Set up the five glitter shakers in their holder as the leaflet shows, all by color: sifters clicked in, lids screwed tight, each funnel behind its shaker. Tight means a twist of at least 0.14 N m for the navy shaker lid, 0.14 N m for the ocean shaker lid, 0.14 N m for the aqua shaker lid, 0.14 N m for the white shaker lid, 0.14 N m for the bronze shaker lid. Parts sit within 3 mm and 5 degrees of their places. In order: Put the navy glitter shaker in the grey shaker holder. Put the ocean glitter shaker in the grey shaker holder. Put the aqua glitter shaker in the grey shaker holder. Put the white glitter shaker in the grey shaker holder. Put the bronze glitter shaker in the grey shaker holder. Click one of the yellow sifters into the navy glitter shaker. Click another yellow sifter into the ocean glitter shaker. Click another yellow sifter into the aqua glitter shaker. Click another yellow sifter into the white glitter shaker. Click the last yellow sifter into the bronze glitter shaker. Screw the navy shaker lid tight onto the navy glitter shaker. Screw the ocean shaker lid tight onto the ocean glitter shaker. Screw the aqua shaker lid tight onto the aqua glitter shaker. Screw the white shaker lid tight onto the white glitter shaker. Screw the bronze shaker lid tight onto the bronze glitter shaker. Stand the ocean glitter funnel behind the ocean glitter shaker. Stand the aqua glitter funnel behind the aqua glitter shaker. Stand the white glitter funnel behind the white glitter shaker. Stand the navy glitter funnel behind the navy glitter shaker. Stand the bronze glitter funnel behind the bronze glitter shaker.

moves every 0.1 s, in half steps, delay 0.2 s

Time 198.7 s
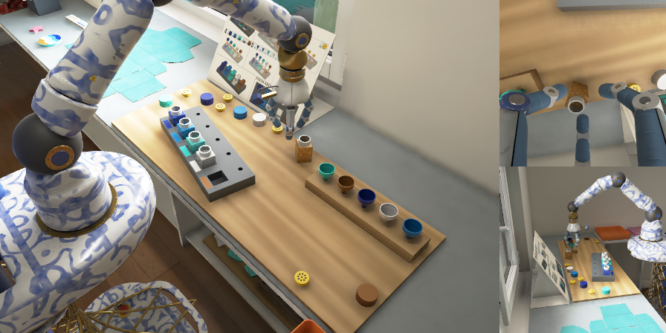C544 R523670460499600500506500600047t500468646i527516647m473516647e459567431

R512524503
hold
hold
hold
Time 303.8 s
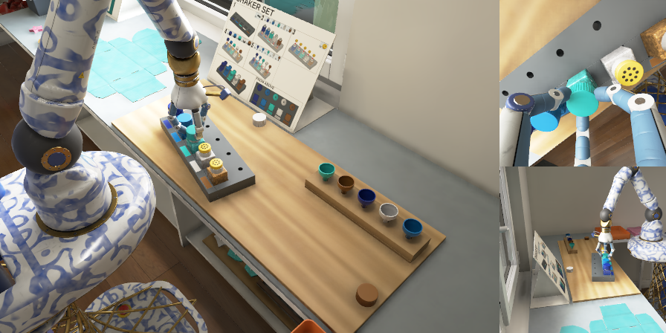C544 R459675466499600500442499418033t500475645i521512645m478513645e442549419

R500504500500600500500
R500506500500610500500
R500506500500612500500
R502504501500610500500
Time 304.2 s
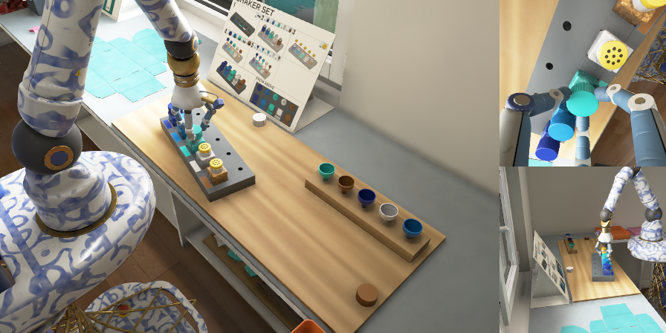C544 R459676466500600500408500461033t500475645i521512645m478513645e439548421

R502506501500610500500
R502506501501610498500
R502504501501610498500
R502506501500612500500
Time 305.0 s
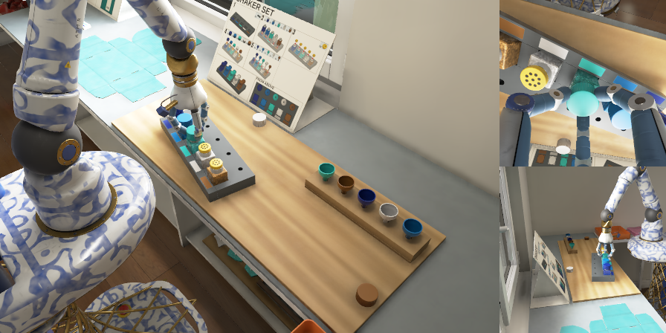C544 R459676466501600499467501595033t500475645i521512645m479513645e429548428

R502506501501610498500
R503506499500612500500
R503506499500612500500
R503506499501610498500
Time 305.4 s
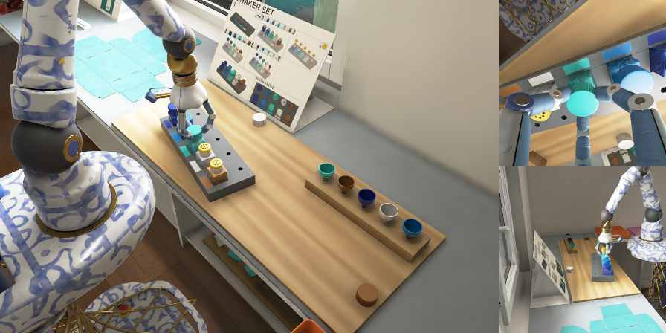C544 R459676466501600498546501589033t500475645i521512645m479513645e423548433

R503506499501610498500
R503506499500610500500
R503506499500610500500
R501506498501612498500e470516527
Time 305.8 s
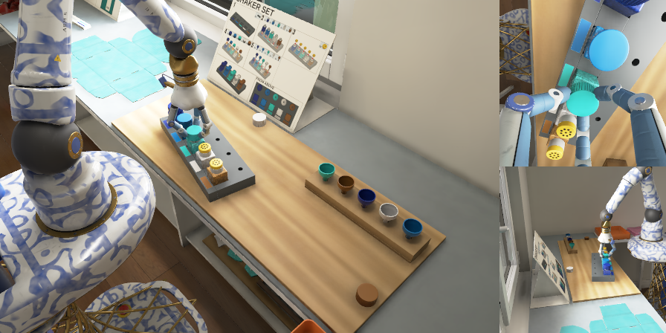C544 R459676466500600498596500527033t500475645i522512645m479513645e418550436

R501506498499612497500
R500506500498610499500
R500506500500610500500t500527486i468483479m531478477
R501506498501610498500
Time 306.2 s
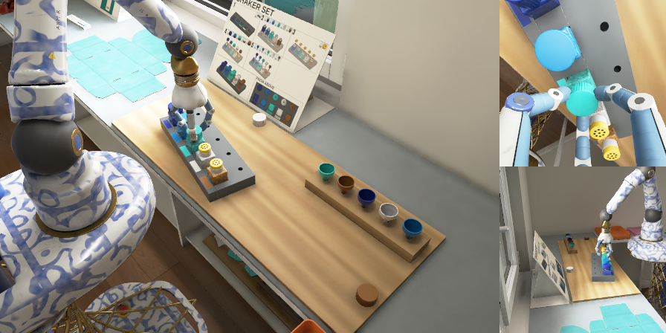C544 R459676466499600498586500448033t500475645i521511645m479512645e413552441

R501506498501610498500
R500506500500610500500
R500506500500612500500e466530531
R500506500500612500500
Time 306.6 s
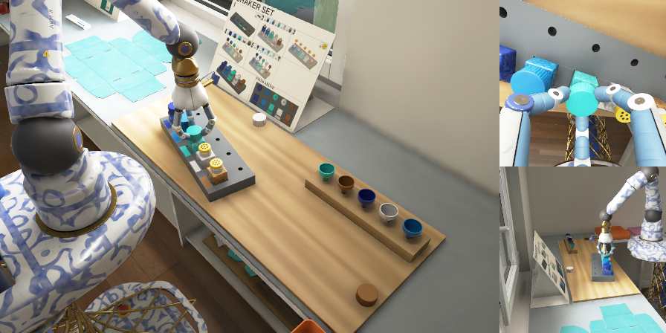C544 R459676466499600500521500402033t500475645i521512644m478512645e407555445

R500506500498610499500
R500506500500610500500e458542535
R500506500500608500500
R500506500500592500500
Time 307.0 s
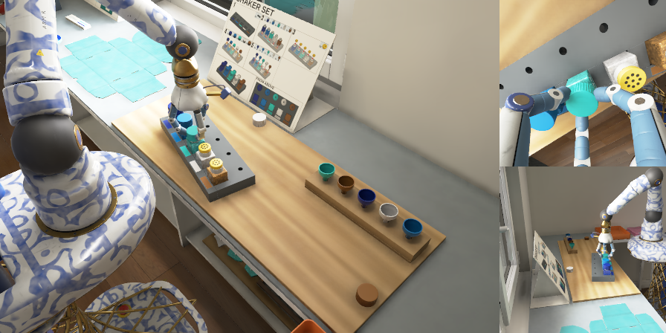C544 R459676466499600500443500418033t500475645i520512644m478512645e400560450

R502506501500572500500
R502506501500542500500
R502506501500516500500
Rt500526486i470481479m533479476
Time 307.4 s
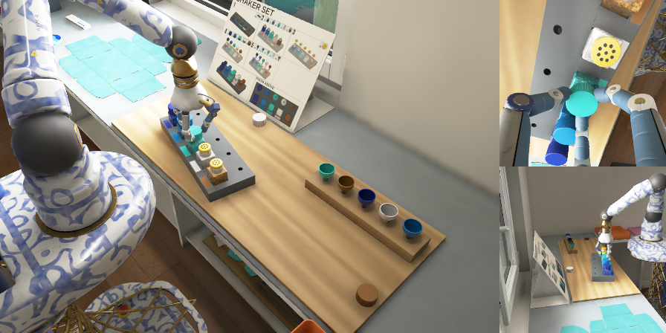C544 R459676467500600501404500471033t500475645i520512644m478512645e393567455

hold
Rt500520490i476485486m526484484
R500504500500496500500t500507497i491495496m510494496
R499502502500494500500t500499500i500500501m500500501
R499500502t500499500i501500500m499500500
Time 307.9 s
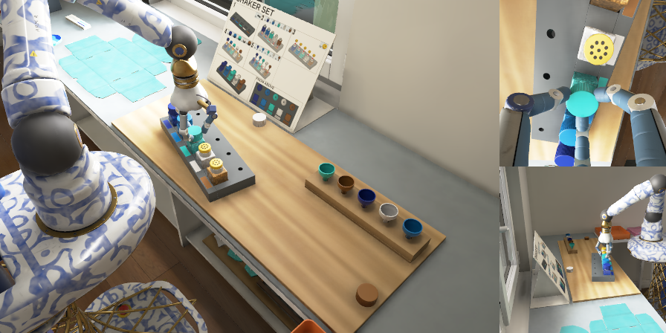C544 R459676467500600501402500478034t500475645i521512644m478512645e392567455

R500496500500494500500t500499500i501500500m499501500
R500492500500472500500t500498500i501501500m499501500
R500490500500444500500i501501500
R502488501500418500500
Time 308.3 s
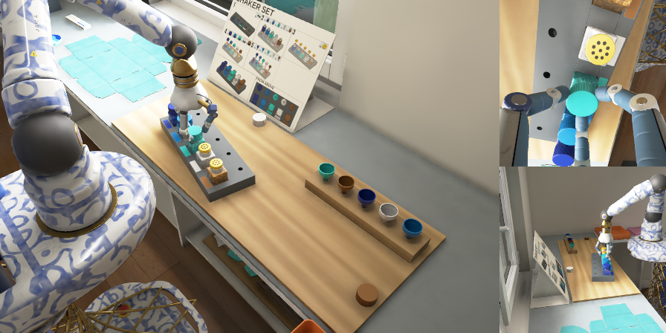C544 R459676467500600501403500474039t500472645i522514645m475513646e392567455

R502490501500400500500
R500494500500392500500t500501500e527472476
R500496500500390500500t500499501i503501501m498501500
R500498500500390500500t500498501i504501501m497502500
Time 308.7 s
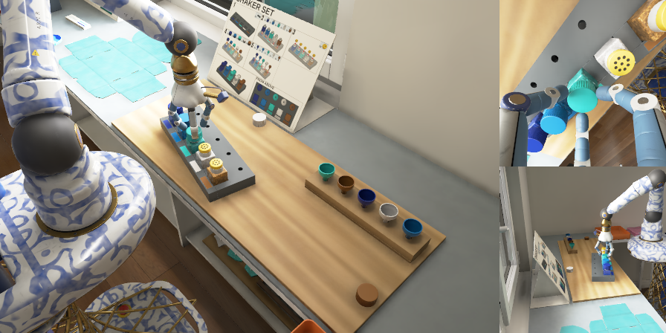C544 R459674467499600501433500426041t500471645i523515645m475514646e397561450

R500500500500392500500t500497501
R500500500500392500500
R502498501498390499500
R502498501498390499500i501501500
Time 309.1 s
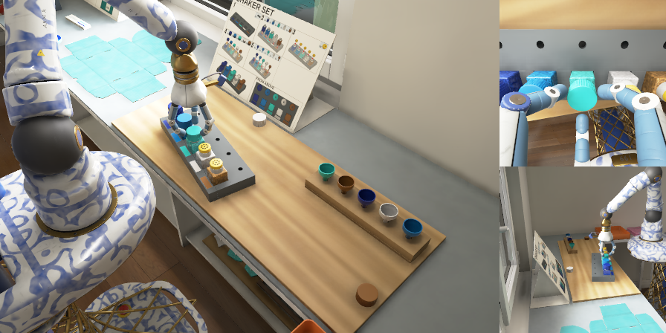C544 R459674466499600500508500400046t500469646i526515646m473515646e403555445

R500500500499392502500t500499500
R500500500499392502500e526488483
R500500500500392500500
R500500500500392500500
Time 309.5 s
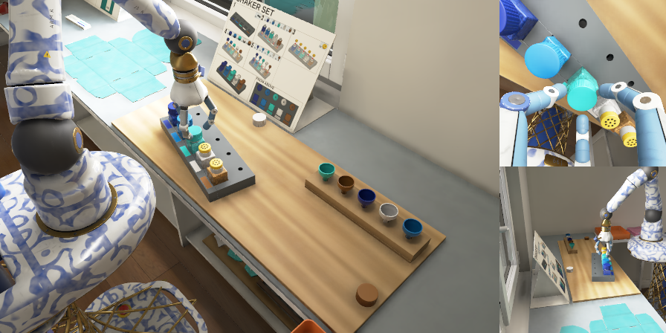C544 R459674467499600498578499438048t500468646i527516646m472516646e410552440

R500498500499392502500
R500498500499390502500
R500500500500390500500
R500500500500392500500
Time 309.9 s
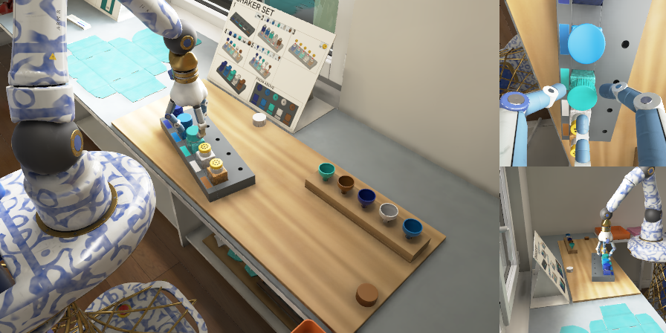C544 R459673466500600498599500514049t500467646i528516646m472516646e416549436

R500498500499392502500e517496485
R500498500500392500500
R500500500500392500500
R500500500498392499500
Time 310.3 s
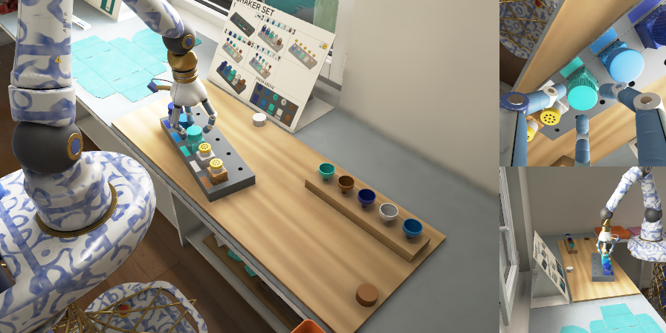C544 R459673467501600499557501582049t500467646i528516646m472516646e420548432

R500500500498390499500
R500500500499390502500
R501500498499392502500
R501502498500392500500
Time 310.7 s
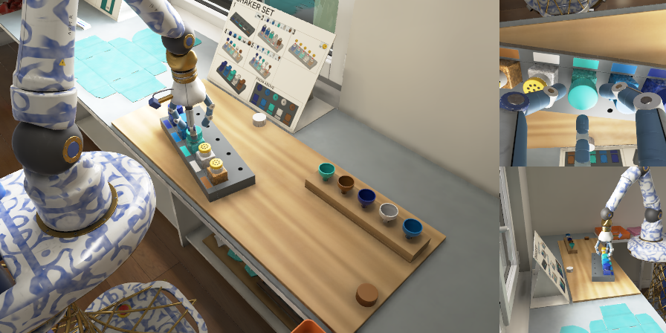C544 R459673467502600499479501598049t500467646i528516646m472516646e425547428

R498504499500392500500
R498506499500392500500
R500508500500394500500
R501508498500408500500e520504498
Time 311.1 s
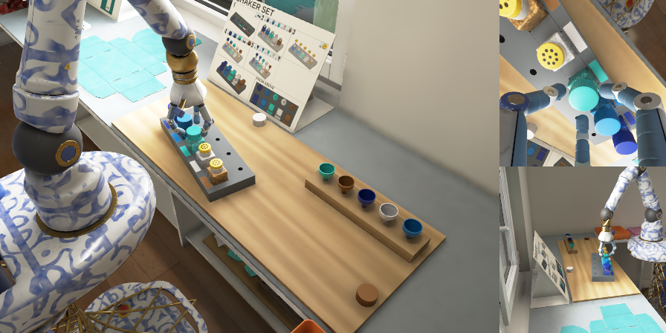C544 R459674466501600500414501551049t500467646i528516646m472516646e430547425

R501508498500430500500e514504502
R500506500500460500500
hold
hold
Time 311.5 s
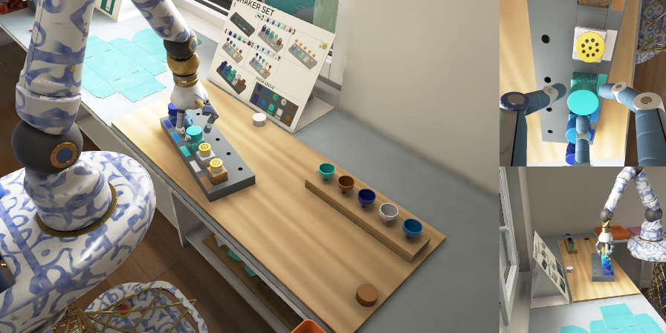C544 R459676466500600500401500486049t500467646i528516646m472516646e435547424

hold
Rt500505500i496497500m504498500
Rt500507500i495497500m506497500
Rt500507498i491494497m510495497
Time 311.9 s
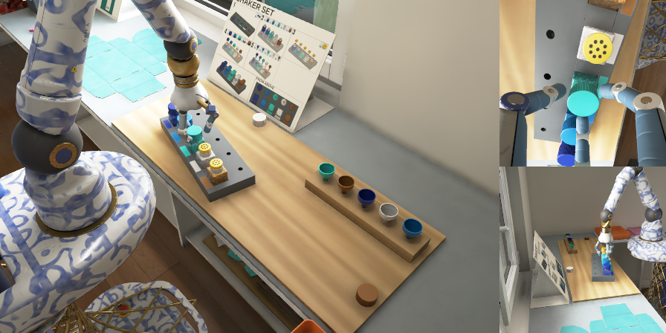C544 R459676466500600501402500480048t500468646i528516646m472516646e435548424

Rt500501500i499500500m501500500
Rt500502499i497498499m503498499
Rt500515495i483491493m517490493
Rt500525488i470482481m531483481
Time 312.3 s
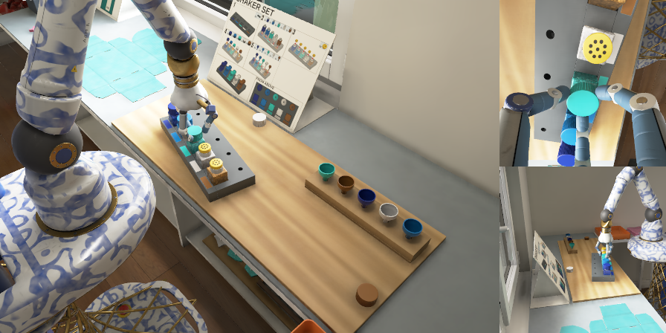C544 R459676466500600501402500481039t500473646i524514646m476513646e435548424

Rt500529485i465480476m535480476
R500500500
R500504500
R500504500500514500500i467481477
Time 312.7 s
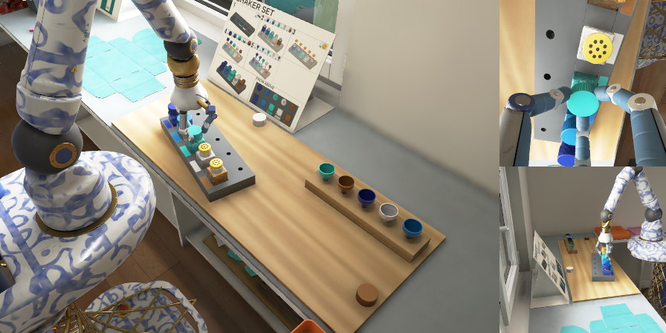C544 R459676466500600501402500481034t500476645i522512645m478513645e435548424

R500504500500540500500
R500504500500568500500
R500504500500590500500
R500504500500602500500
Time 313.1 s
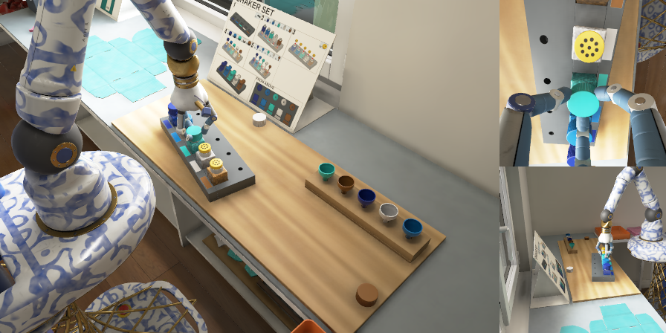C544 R459676466500600501400500500034t500476645i522512645m478513645e435548425

R500504500500604500500
R500504500500604500500
R500504500500604500500
R500504500500604500500
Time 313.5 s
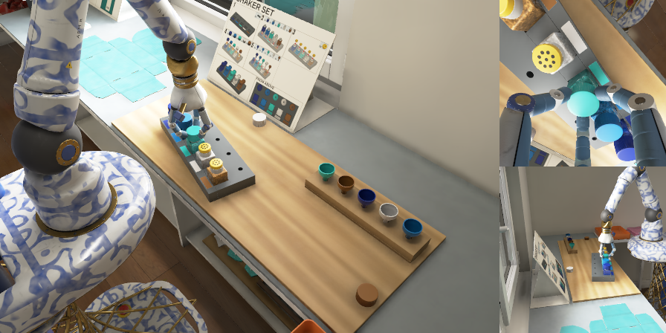C544 R459676466501600500426501568034t500476645i522512645m478513645e430548428

R500504500500604500500t500527486i466482477
R502504501500606500500e474508522
R502504501500606500500
R502504501500604500500
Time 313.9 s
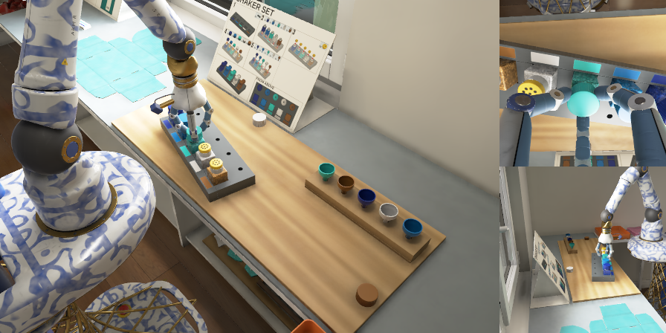C544 R459677466501600499494501600034t500476645i522512645m478513645e426548431

R502504501501604498500
R503504499501604498500
R503504499501604498500
R503504499500606500500e472512525
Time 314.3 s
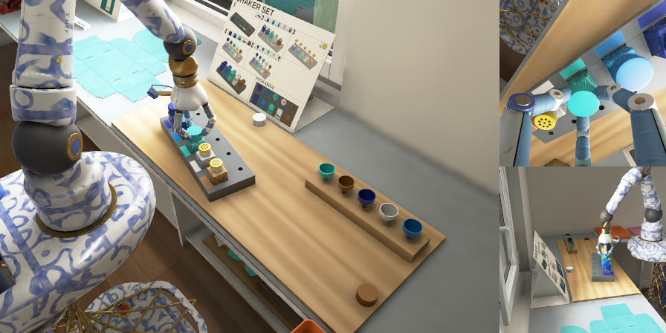C544 R459677466501600498566501575034t500476645i522512645m478513645e420550435

R503504499500606500500i465483477
R502504501501604498500
R503504499501604498500
R503504499501606498500
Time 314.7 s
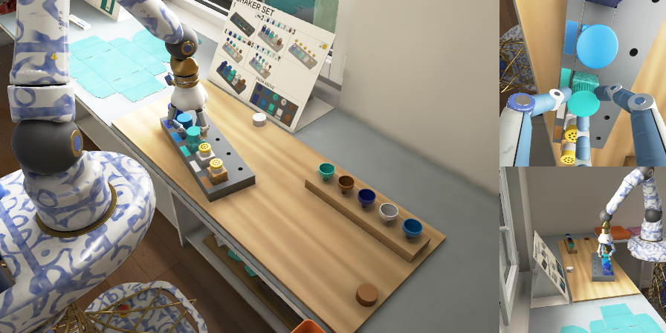C544 R459677466499600498600501508034t500476645i522512645m478513645e415551439

R503504499500606500500
R501504498500604500500e468520526
R501504498498604499500
R501504498499604497500
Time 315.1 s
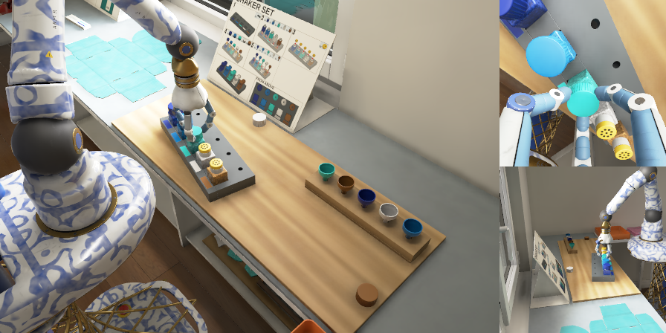C544 R459677467498600499577501436034t500476645i522512645m478513645e410554443

R501504498501604498500
R501504498500606500500
R501504498500606500500
R499504497498600499500
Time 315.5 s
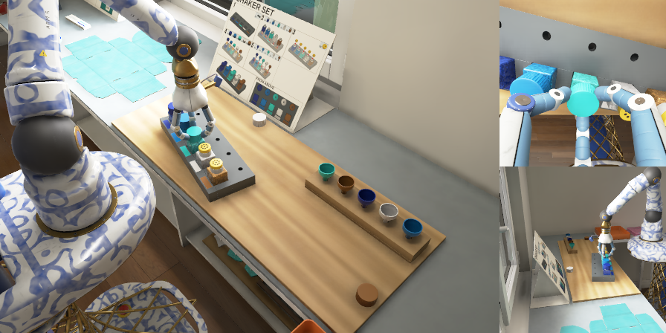C544 R459677467499600500511500401034t500476645i521513645m478513645e403558448

R499504497498590499500e469528524
R499504497500576500500
R501504498500562500500
R501504498500548500500i464485477m532478477
